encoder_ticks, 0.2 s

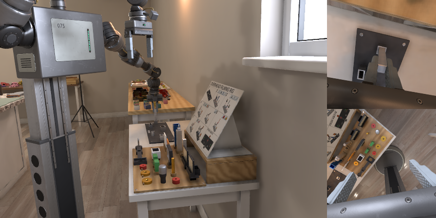R joints 143 -11 -131 99 -30 44 -155, 456 28 508, 0 0 -100, 0 -100 0, 110. L joints 124 120 -148 43 -59 7 -27, -28 804 100, 0 0 -100, 77 63 0, 15. Torso joints 902. Base. Camera 1091 -810 512, -53 82 -20, 84 54 -4
3672,1926,557,3177,1708,2545,280,110,3462,3408,364,2538,1374,2133,1745,15,902,0,0,2048

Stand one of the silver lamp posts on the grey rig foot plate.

3672,1926,558,3177,1708,2545,281,110,3498,3414,362,2506,1363,2114,1712,0,902,0,0,2048
